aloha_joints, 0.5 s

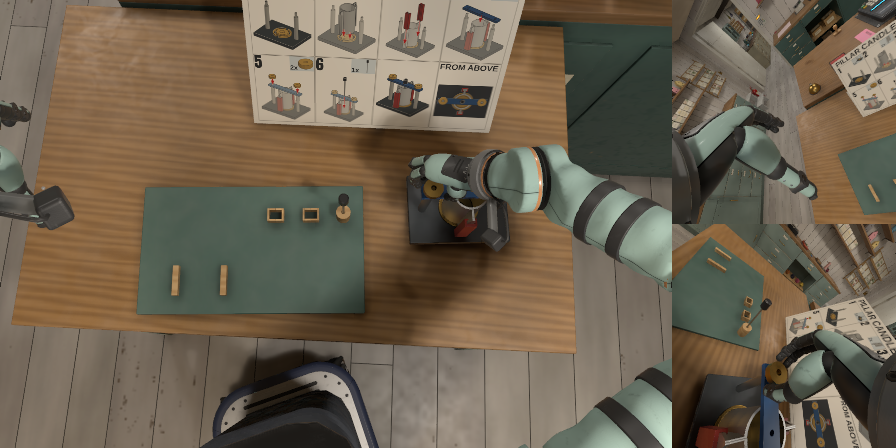R joints 65 97 -93 108 -66 25 134, 409 -392 1003, 0 0 -100, 77 63 0, 35, tips 13 16 105, 20 63 105, 5 63 105. L joints 128 49 -87 95 123 -96 103, 467 30 1350, 0 0 -100, -100 0 0, 81, tips 13 10 103, 18 -89 104, 3 -90 105. Torso joints 360. Base. Camera 226 -174 1829, 21 -7 -98, -32 -95 0
[2.227, 0.849, -1.520, 1.662, 2.146, -1.668, 1.803, 1.00, 0.013, 0.010, 0.103, 0.018, -0.089, 0.104, 0.003, -0.090, 0.105, 1.128, 1.699, -1.625, 1.881, -1.144, 0.441, 2.344, 0.44, 0.013, 0.016, 0.105, 0.020, 0.063, 0.105, 0.005, 0.063, 0.105, 0.360, 0.000, 0.000, 0.000]

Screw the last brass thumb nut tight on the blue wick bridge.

[2.226, 0.849, -1.519, 1.661, 2.146, -1.668, 1.801, 1.00, 0.013, 0.010, 0.103, 0.018, -0.089, 0.104, 0.003, -0.090, 0.105, 1.057, 1.555, -1.470, 1.599, -0.972, 1.034, 1.352, 0.45, 0.013, 0.015, 0.105, 0.020, 0.064, 0.105, 0.005, 0.064, 0.105, 0.359, 0.000, 0.000, 0.000]
